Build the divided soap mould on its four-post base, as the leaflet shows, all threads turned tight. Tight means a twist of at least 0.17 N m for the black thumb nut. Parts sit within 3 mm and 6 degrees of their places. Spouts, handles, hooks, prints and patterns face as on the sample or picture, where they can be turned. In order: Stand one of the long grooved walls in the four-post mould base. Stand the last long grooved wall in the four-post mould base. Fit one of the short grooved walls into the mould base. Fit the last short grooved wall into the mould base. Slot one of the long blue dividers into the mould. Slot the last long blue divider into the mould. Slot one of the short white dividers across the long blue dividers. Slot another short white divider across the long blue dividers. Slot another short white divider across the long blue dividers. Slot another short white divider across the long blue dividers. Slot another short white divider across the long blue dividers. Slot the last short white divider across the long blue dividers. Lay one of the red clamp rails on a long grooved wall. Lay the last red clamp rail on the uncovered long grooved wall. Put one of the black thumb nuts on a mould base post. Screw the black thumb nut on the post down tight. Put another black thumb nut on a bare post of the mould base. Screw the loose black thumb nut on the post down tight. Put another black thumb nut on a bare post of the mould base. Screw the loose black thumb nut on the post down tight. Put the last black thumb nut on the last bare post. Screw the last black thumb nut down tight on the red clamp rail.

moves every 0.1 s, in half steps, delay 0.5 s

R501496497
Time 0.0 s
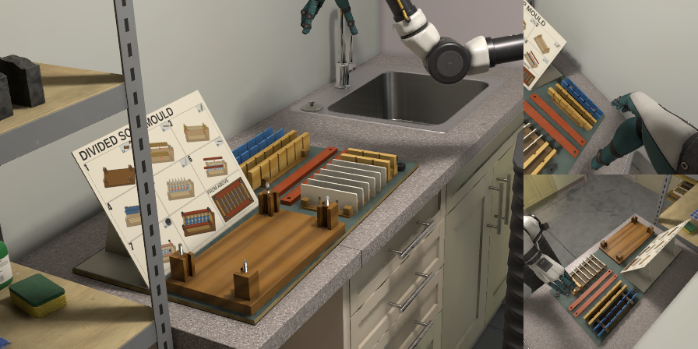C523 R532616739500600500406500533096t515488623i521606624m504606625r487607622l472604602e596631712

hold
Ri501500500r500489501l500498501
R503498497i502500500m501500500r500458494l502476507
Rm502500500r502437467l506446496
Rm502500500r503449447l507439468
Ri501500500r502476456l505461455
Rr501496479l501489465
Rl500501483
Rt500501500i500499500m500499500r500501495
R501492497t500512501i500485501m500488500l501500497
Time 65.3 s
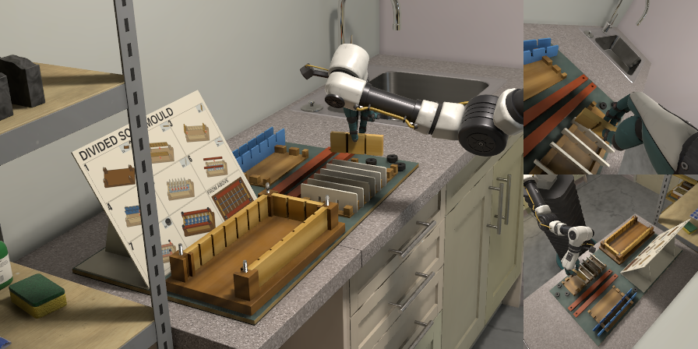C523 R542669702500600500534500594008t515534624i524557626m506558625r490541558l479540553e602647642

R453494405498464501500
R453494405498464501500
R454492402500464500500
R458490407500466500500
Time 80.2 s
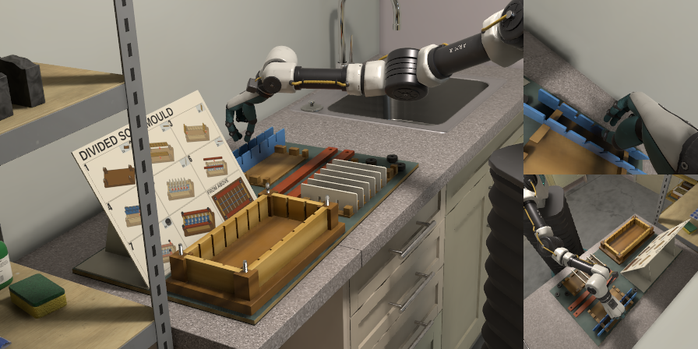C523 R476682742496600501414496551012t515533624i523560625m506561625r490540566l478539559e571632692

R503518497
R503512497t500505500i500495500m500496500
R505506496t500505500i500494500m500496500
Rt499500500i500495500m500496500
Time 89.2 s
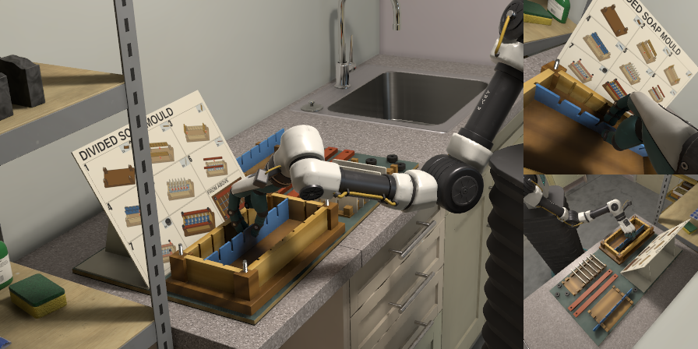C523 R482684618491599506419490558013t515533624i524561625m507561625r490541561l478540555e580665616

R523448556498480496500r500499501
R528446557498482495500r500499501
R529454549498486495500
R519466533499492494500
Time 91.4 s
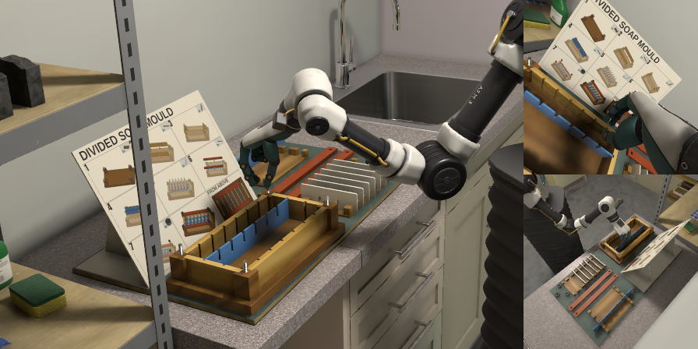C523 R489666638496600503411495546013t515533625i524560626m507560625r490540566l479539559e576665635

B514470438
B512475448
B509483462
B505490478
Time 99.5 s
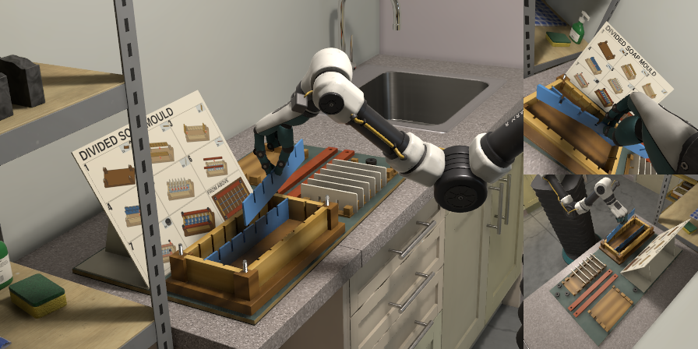C523 R496653617496600502409496541000t515540624i524553626m507554625r490543556l478542551e581657604

hold
hold
hold
hold
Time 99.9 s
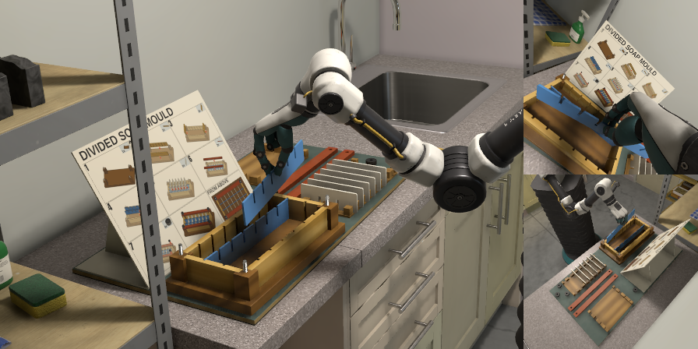C523 R496653618496600501409496541000t515540624i524553626m507554625r490543556l478542551e581657603

hold
R499508492499504503500
R491524484500510504500
R480550474498518505500
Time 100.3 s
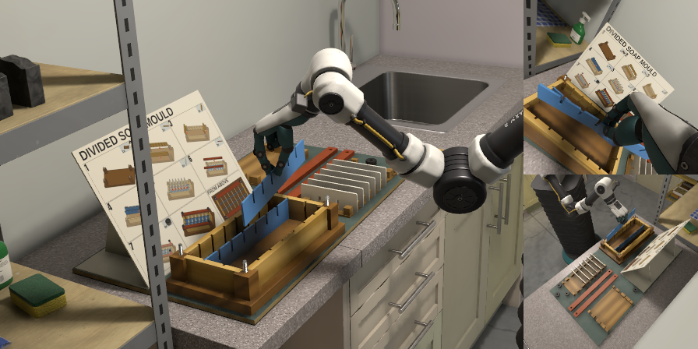C523 R496653617496600502409496541000t515540624i523553626m507554625r490543556l478542551e581657602

R475564469498522505500
R483562477498518505500
R493544490
R501520497
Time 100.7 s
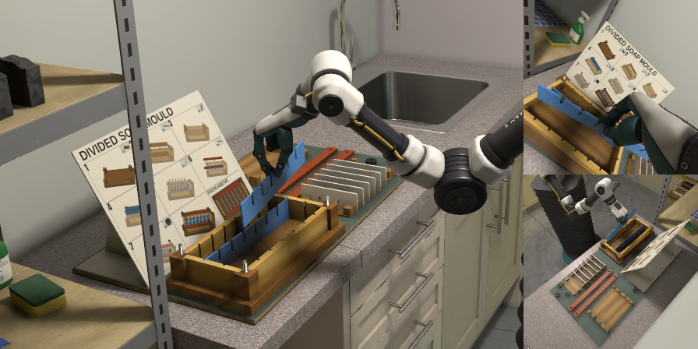C523 R496655617495600501410495542000t515540624i523553626m507554625r490543556l478542551e581657602

R504504498
hold
hold
hold
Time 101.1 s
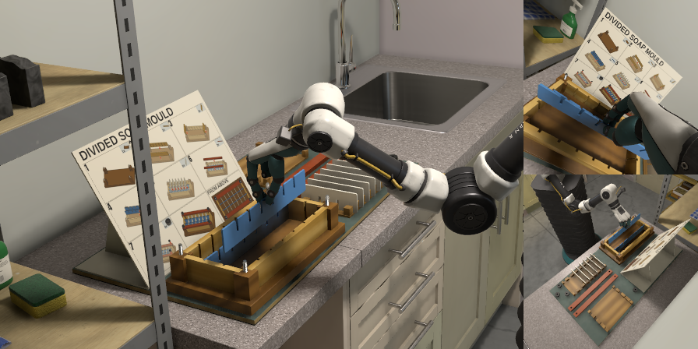C523 R491665612493600500415493553000t515540624i523553626m507554625r490543556l478542551e582662592

R500496496502502499500
R500496496504502498500
R500500496
R500502496504500498500
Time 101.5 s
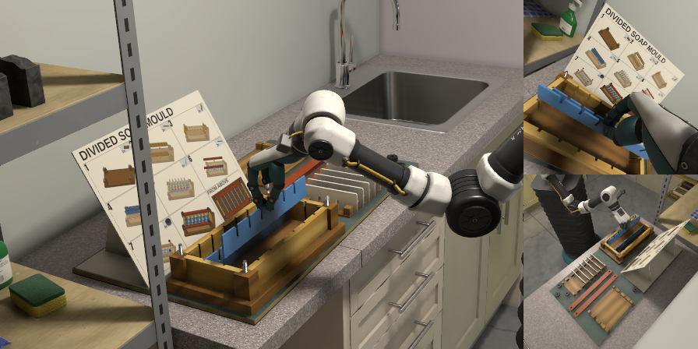C523 R491669612492600500416493554000t515540624i523553626m507554625r490543556l478542551e584664591

R503506497
R503508497
R504512498
R502510499499500503500
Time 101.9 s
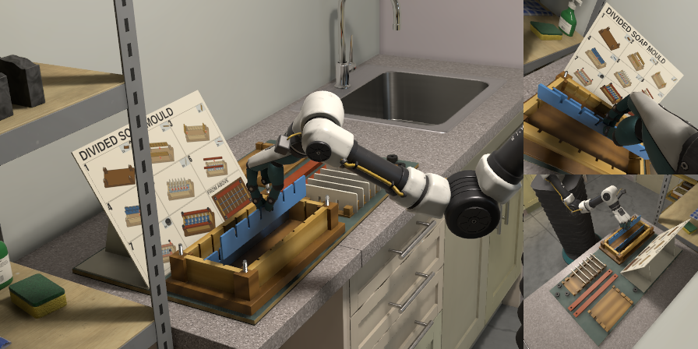C523 R491669612493600502416493554000t515540624i523553626m507554625r490543556l478542551e583664590

R504506498
R504502498
hold
R500498500498498501500
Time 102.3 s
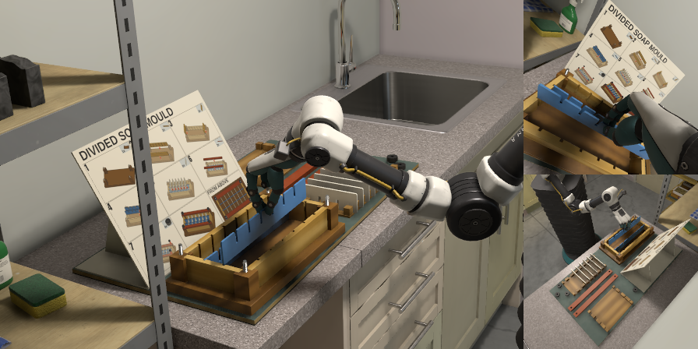C523 R491671612493600503416493554000t515540624i523553626m507554625r490543556l478542551e584664589

R500502500
R504504498498500501500
R505502498498502501500
hold
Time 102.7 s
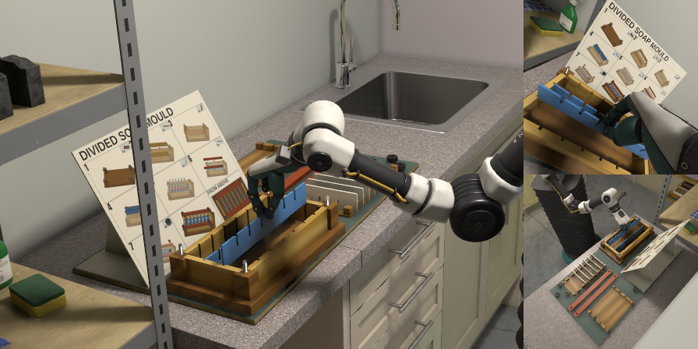C523 R491673612492600503416492554000t515540624i523553626m507554625r490543556l478542551e585665589

hold
R501496497
hold
R501502497
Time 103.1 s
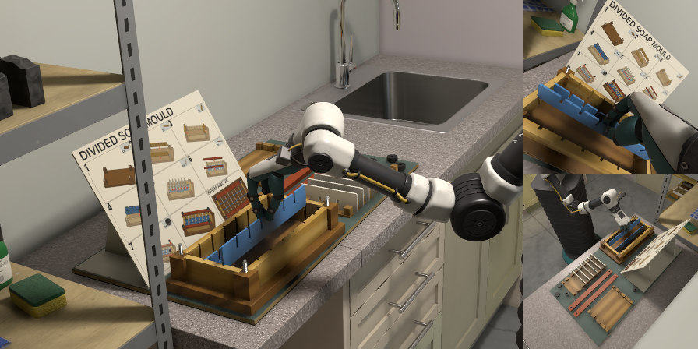C523 R491674612492600501416492554000t515540624i523553626m507554625r490543556l478542551e586665590

R501514497
R504526498
R504534498
R504532498
R501524497
R501512497t501508497i499495498m499496498
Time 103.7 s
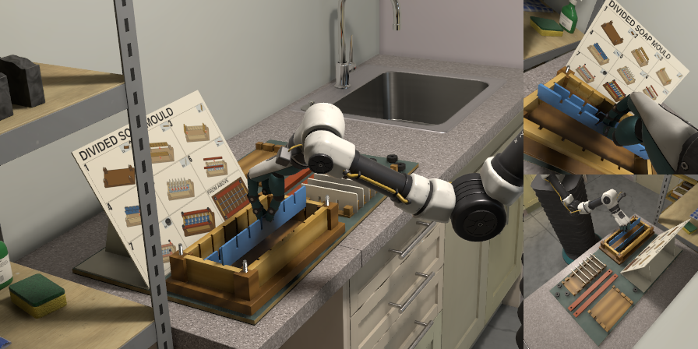C523 R491674612492600501416492554000t515540624i523553626m507554625r490543556l478542551e586665590

R501506497t499500500i500499500m500499500
Rt500498500i500502500m500502500
Rt500496500i500504500m501505500
Rt500495500i500508500m500507500r500499502l500499501
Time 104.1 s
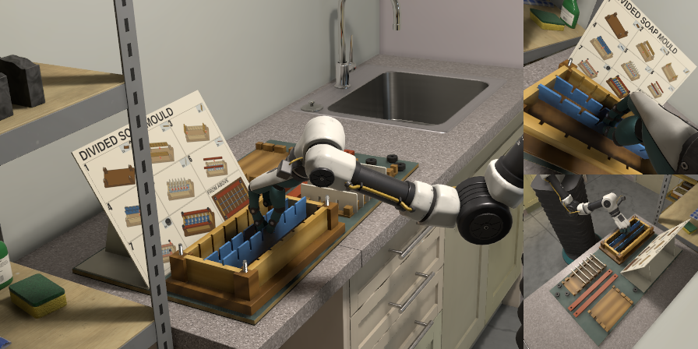C523 R491681612492600501416493554000t515540624i523553626m507554625r490543556l478542551e589667589

Rt500495500i500506500r500500504l500499504
Rt500497500m499502500r500499505l500499503
R504494498t500499500r500497505l501499505
R504484498i500499500r500497504l500500503
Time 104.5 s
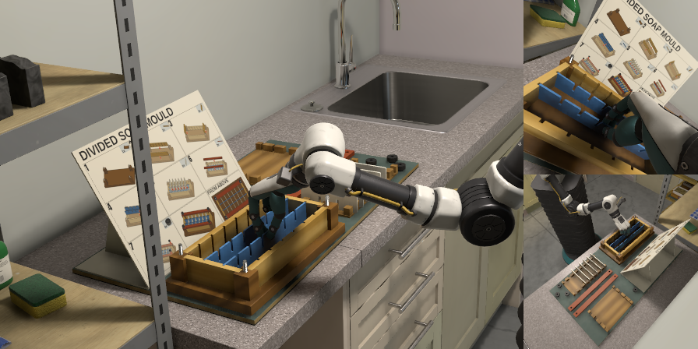C523 R491684612492600501416492554001t515538625i523554626m507554625r490543556l478542551e589667589

R504474500500502500500r500498503l500500503
R507468506500512500500r500500502l500500502
R512472517500522500500r500500502
R519474533502532499500
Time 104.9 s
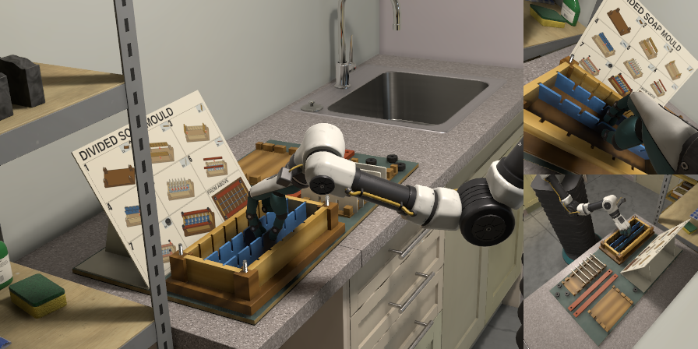C523 R491684612492600501416493554013t515533624i523561626m507561625r490543559l478541553e589667589

R528476551501538497500r500500502
R534480566501540497500l501499501
R539482577499540498500
R544486583500540500500
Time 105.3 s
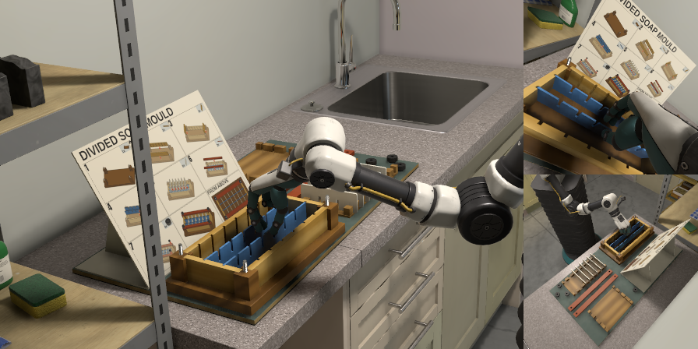C523 R492680613492600501418493557013t515533624i523560626m507561625r490540564l478540558e588667589

R545488585500540500500
R547490589501540497500
R547492590501540497500
R552494595501540497500
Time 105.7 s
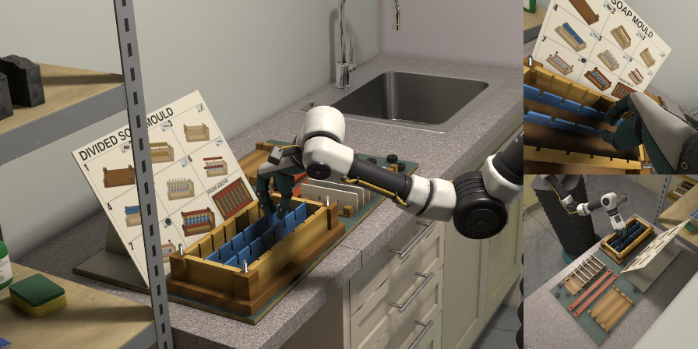C523 R496676622493600503434493575013t515533624i523560626m507561625r490540566l478540559e587665593

R553498597500540500500
R556498600500542500500
R560500598499542498500
R561500595499540498500
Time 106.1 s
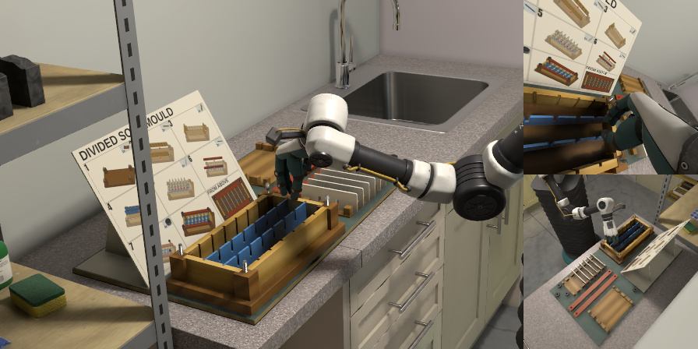C523 R505674640495600504458494590013t515533624i523560626m507561625r490540566l479539559e590662606

R563500595500540500500
R565502596502540499500
R566504593501542497500
R568506588499542498500
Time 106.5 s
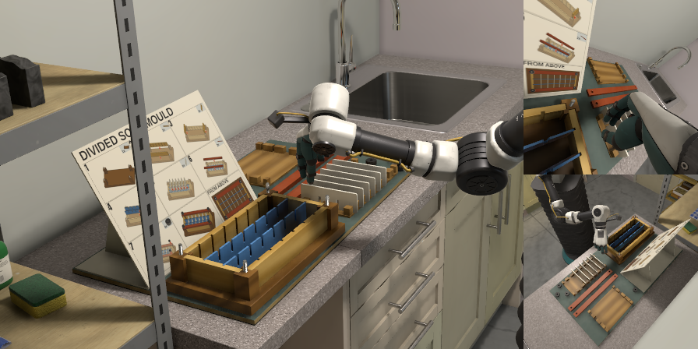C523 R515675661497600505485494599013t515533624i523560626m507561625r490540566l479539559e596655620

R567506580500540500500
R562508569500538500500
R555512554499534498500
R536514530499524498500
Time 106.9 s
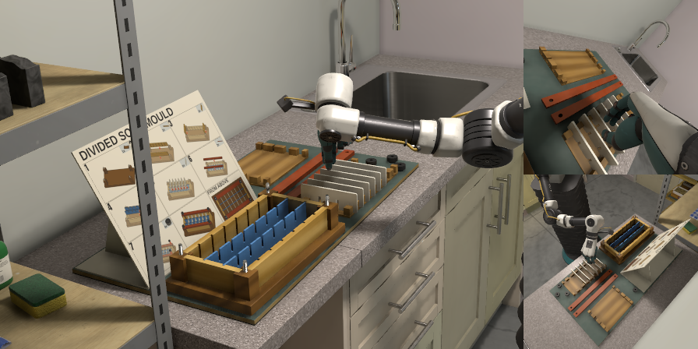C523 R526675678499600505510495599013t515533624i523560626m507561625r490540566l479539559e601647631

R516512510500512500500
R504508498
hold
hold
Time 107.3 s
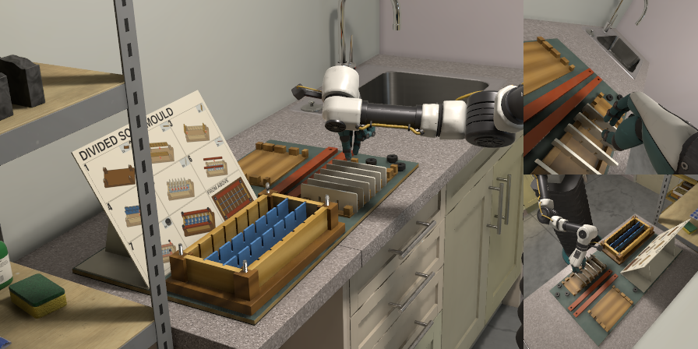C523 R541678698501600505541495591013t515533624i523560626m507561625r490540566l479539559e603640637

hold
R503504501
R502514504
R500522504
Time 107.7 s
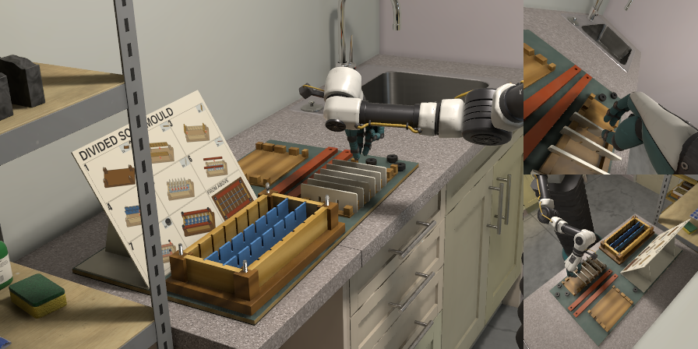C523 R545681702502600504551496586013t515533624i523560626m507561625r490540566l479539559e602640637

R499524503t500505500i501494500m500495500
R502520499
R503516497t500505500i500493499m500495500
R503508497t500505500i500494499m500495500
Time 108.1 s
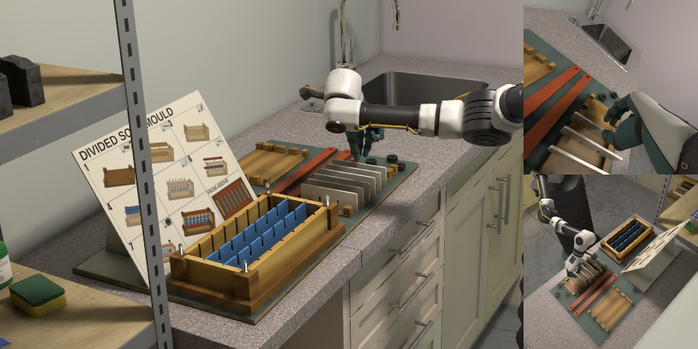C523 R545682703502600504551496586013t515533624i523560626m507561625r490540566l479539559e602640637

Rt500501500i500497500m500495500
Rt500503499m500499500
R501498497499500498500t501510496i498496498m499498498r500501498l500500498
Rt502517493i497493496m499495496r500500497
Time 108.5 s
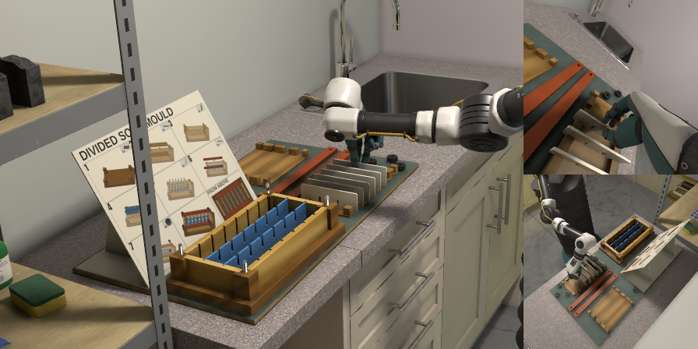C523 R545687704502600504551496586006t515536625i524556626m507557625r490540566l479539559e600642635

Rt502518493i497492496m499493496r500500497l501500497
Ri498491496r500500497
R503488497t502515494r500500497l501501497
R503474497r500500497
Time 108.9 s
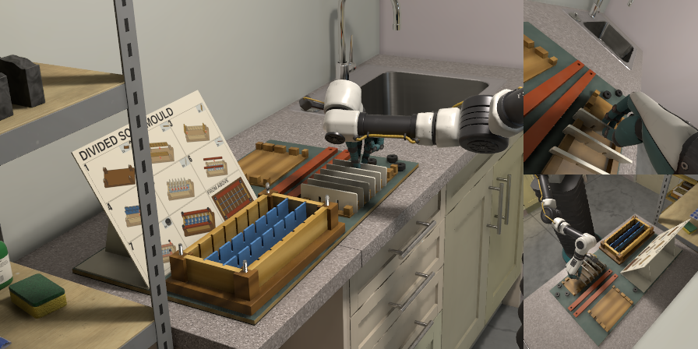C523 R545688704502600504551496586001t515537625i525553626m507554626r490540566l479539559e600642634

R497454499501494502500r500500497l500500498
R489440500500484500500r500500497l500500498
R476438500500472500500
R462446498500464500500
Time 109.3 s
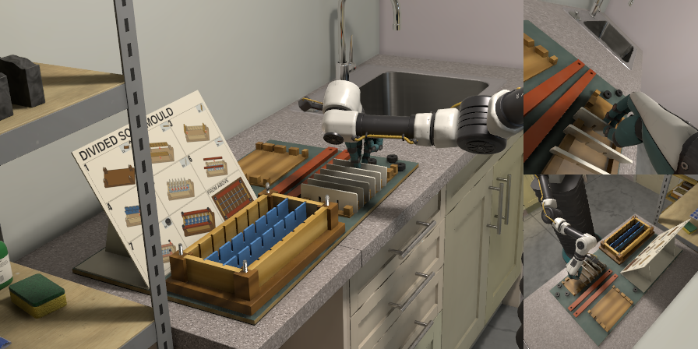C523 R545688703503600503551496586000t515540624i524553625m506554625r490540563l479539556e599642634

R451458494500460500500r500501498l500501498
R447466489500460500500
R446472483500460500500
R447476476500458500500r499501499l500501499
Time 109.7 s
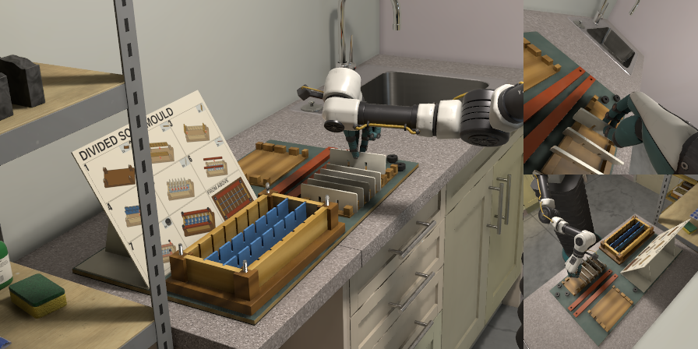C523 R544681704502600504547496588000t515539624i524553625m506554625r490540560l479540554e601640636

R451478469501460502500
R451480465501460502500
R454482461500460500500r500502499
R453484455500458500500
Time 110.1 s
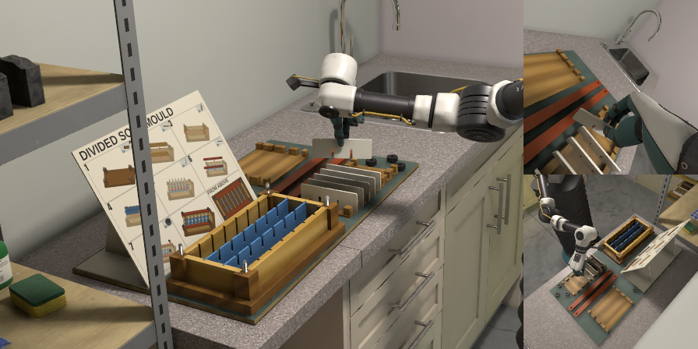C523 R533672703502600504519496598000t515539624i524553625m506554625r491540557l479541551e599638637

R454484453500460500500
R455484450498460501500
R458484446498460501500
R461484443501458502500
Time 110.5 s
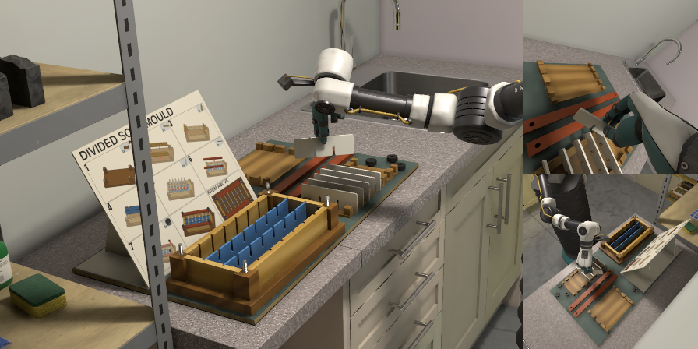C523 R523668697500600504490496599000t515539624i524553625m506554625r490541556l478542551e598638636

R462486440501460502500
R463488438500460500500
R464488435498460501500
R465488432498458501500
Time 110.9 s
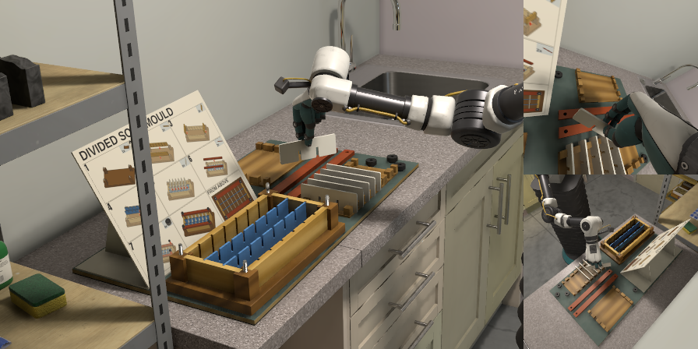C523 R513666688499600504462496593000t515539624i524553625m506554625r490543556l478542551e597640635

R465488432500458500500
R467490432500460500500
R468490429500460500500
R470490428500460500500
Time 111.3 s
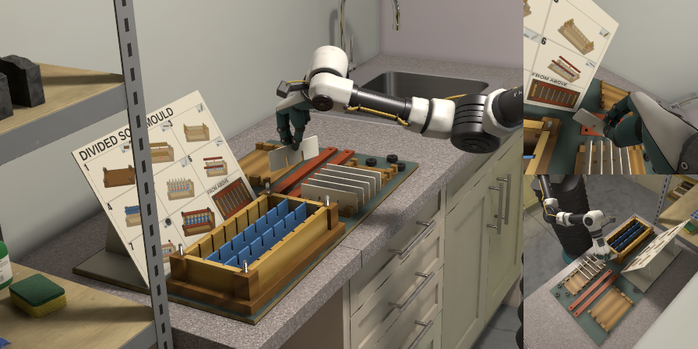C523 R506664677498600504441496580000t515539624i524553625m506554625r490543556l478542551e596641633

R472490427498460501500
R473492426498460501500
R473490426500458500500
R474494424500458500500
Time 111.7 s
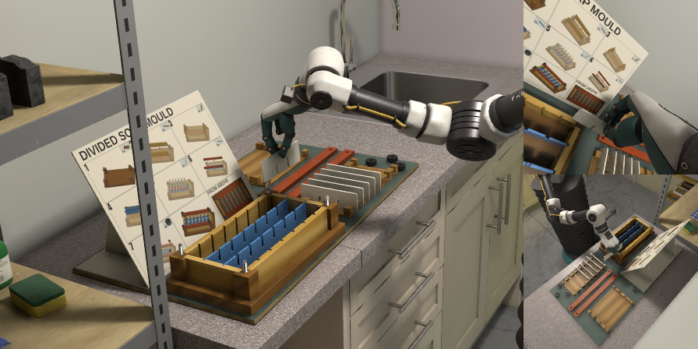C523 R498663662497600503418496557000t515539624i524553625m506554625r490543556l478542551e593644630

R474492424500460500500
R475494426498460501500
R476494427498460501500
R479496428500460500500
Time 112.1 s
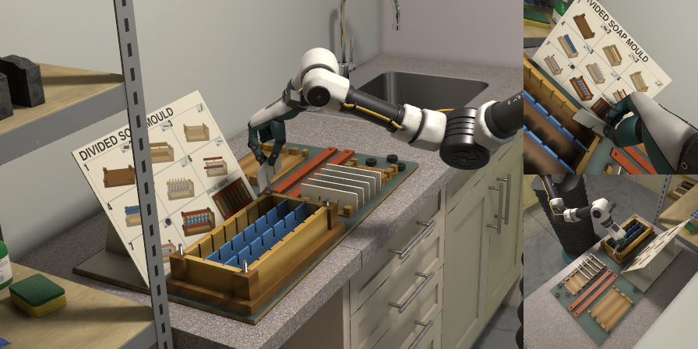C523 R493661650497600502407496535000t515539624i524553625m506554625r490543556l478542551e589646626

R479496428500460500500
R479496430500458500500
R480498432500460500500
R481500434500460500500
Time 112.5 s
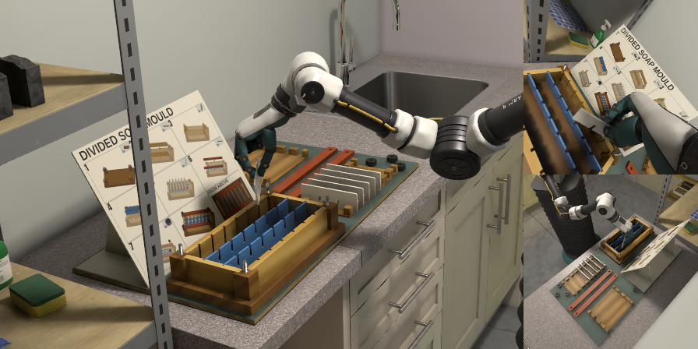C523 R486661633496600501400496503000t515539624i524553625m506554625r490543556l478542551e583648619

R481500434498460501500
R483502438498460501500
R484504441500460500500t501515495i497490496
R483504444500458500500
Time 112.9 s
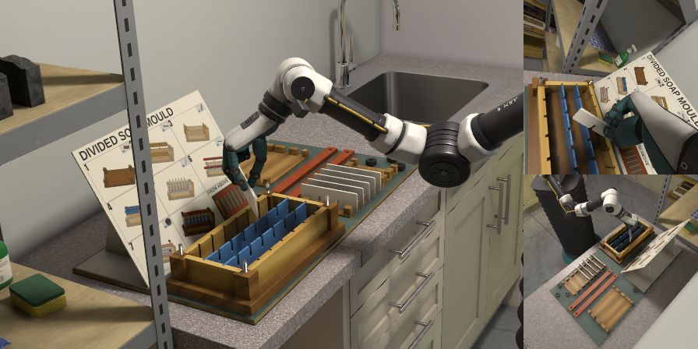C523 R482661619497600500403497475000t515539624i524553625m506554625r490543556l478542551e577648612

R483506448500460500500
R483510453499460503500
R486514460501462502500
R488518468500462500500
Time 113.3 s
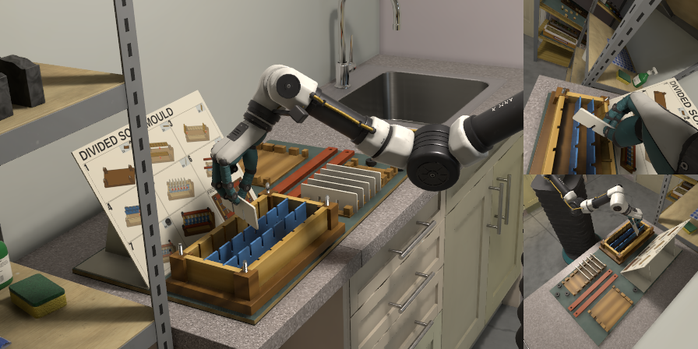C523 R477662606497600498414496449000t515539624i524553625m506554625r490543556l478542551e570646604

R494520481500470500500
R500520489500482500500
R503514497
R504504498
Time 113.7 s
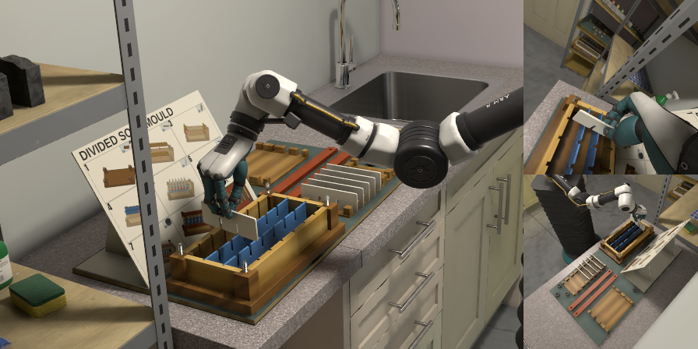C523 R474665596497600497432496426000t514539624i523552625m506554625r490543556l478542551e563641598

hold
hold
hold
R504496498496504502500
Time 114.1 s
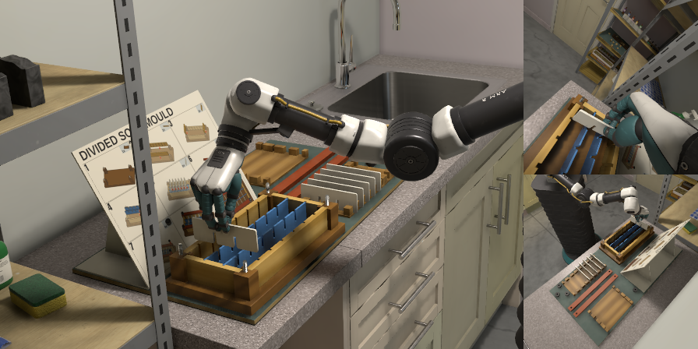C523 R472669593498600497447496415000t514539624i523552625m506554625r490543556l478542551e558636594

R505494498495506504500
R508494499495508504500
R508496499495506504500
R507498497498504505500
R505502496501502506500
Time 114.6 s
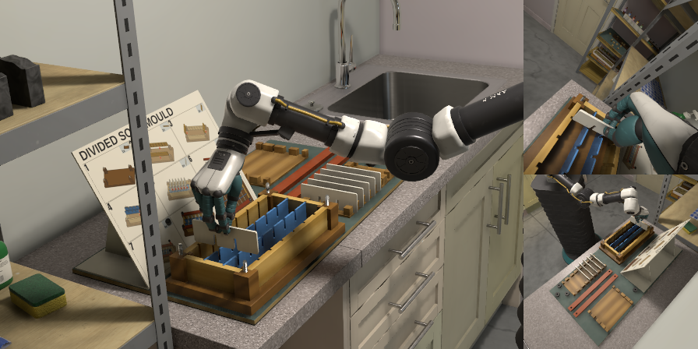C523 R472670593498600497446496416000t514539624i523552625m506554625r490543556l478542551e558636594

R505506496
R504510498502500504500
R504510498
R504508498
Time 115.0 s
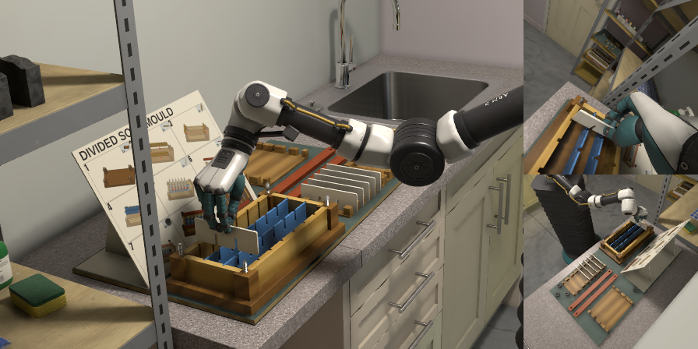C523 R473670593495600493443491418000t514539624i523552625m506554625r490543556l478542551e561639596

R504504498499502498500
R502502499
R499498498499500498500
R500498496499496498500
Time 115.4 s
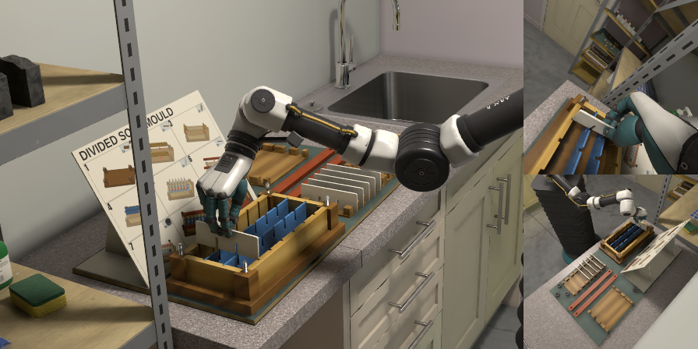C523 R473672592492599494443490419000t514539624i523552625m506554625r490543556l478542551e563642596

R501500497498498496500
R500504500498500495500
hold
hold
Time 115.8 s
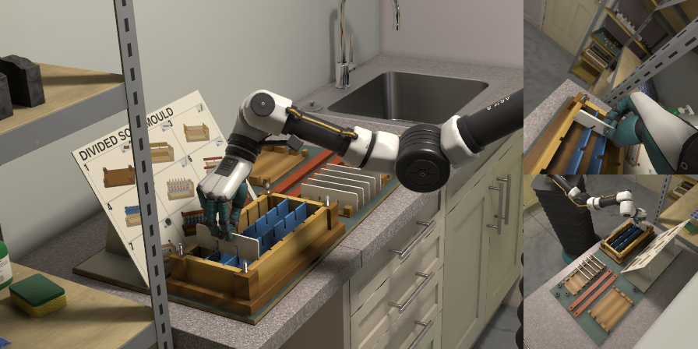C523 R473673593492600494442491419000t514539624i523552625m506554625r490543556l478542551e564643596

hold
R503508497
R503522497
R504534498501502502500
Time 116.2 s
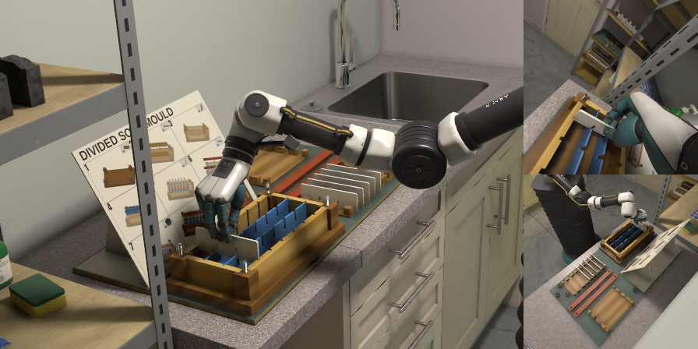C523 R473675593496600492442491419000t514539624i523552625m506554625r490543556l478542551e562641596

R504536498
R504530498
R503518497t502512496i499494497m500494497
R503508497t501504499i500498499m500498499
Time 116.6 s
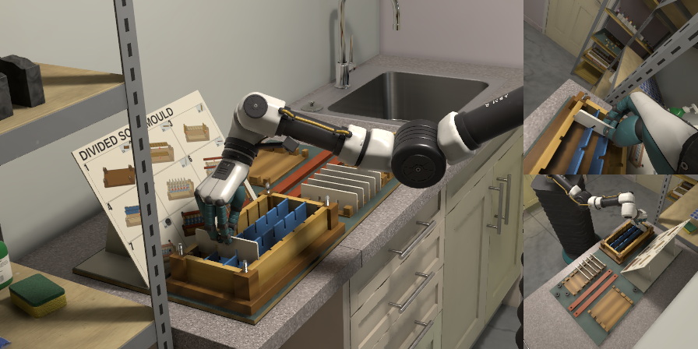C523 R473675593496600492442491419000t514539624i523552625m506554625r490543556l478542551e562640596

Rt500499500i500501500m500501500
R504500498t500497500i500503500m500503500
Rt500495500i500505500m500505500
Rt501495500i500507500m500506500r500498504l500499504
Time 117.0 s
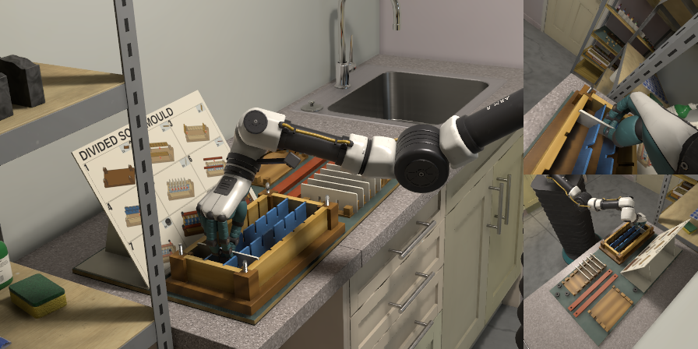C523 R473683593495600493442491419000t514539624i523552625m506554625r490543556l478542551e563642595

Rm500504500r500499504l500499503
Rt501499500r500498507l501498506
Ri500501500l500500503
Rr500500504l500500503
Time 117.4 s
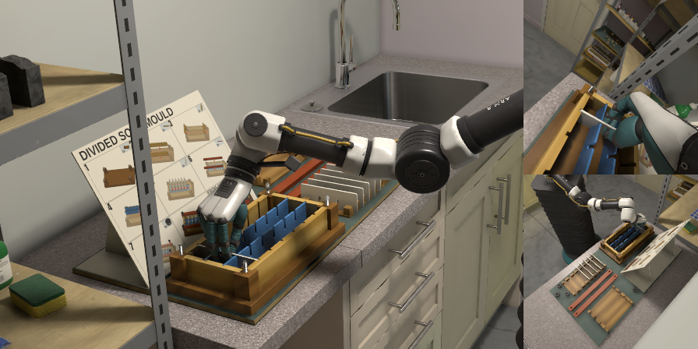C523 R473684593495600493442491419003t514537624i523554625m506556625r490543556l478542551e563643595

R504494498r500500502l500500502
Rr500500502
Rr500500502
Rl500500501
